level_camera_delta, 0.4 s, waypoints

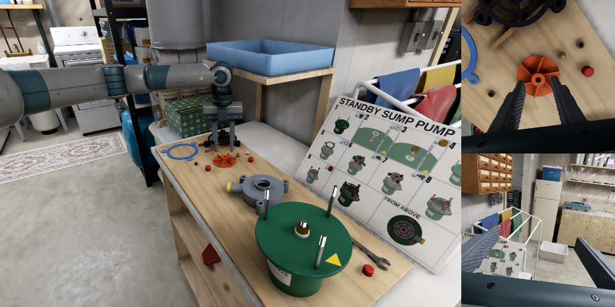R 235 -46 39, 74 7 66, 66 3 -75, 128. L -29 421 769, 0 100 0, 100 0 -1, 44. Base. Camera 491, -1 50 87, 100 1 0

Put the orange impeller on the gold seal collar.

L500529500500501500500 B500500500
